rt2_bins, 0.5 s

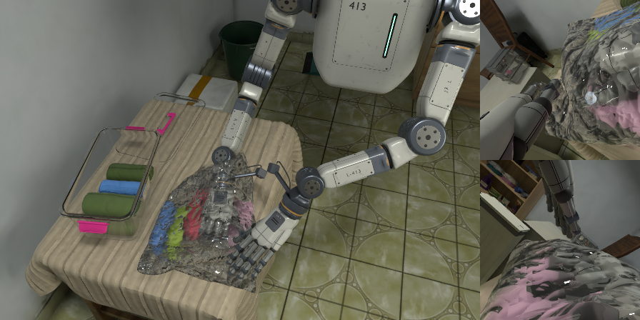R 426 -248 521, 46 9 -89, 86 19 46, 0, tips 64 95 80, 23 80 105, 4 84 111, -13 78 106, -32 68 91. L 445 -133 562, 5 -3 -100, -82 57 -6, 30, tips 55 -104 74, 27 -143 96, 4 -154 102, -17 -145 98, -40 -123 85. Camera 979 1 1458, -65 -23 -72, -31 95 -2

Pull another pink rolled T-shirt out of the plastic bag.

0 128 128 128 128 128 128 255 128 128 128 129 129 128 128 128 128 128 128 128 129 128 128 144 122 138 125 125 143 174 128 128 128 128 128 128 128 128 128 128 128 128 128 128 128
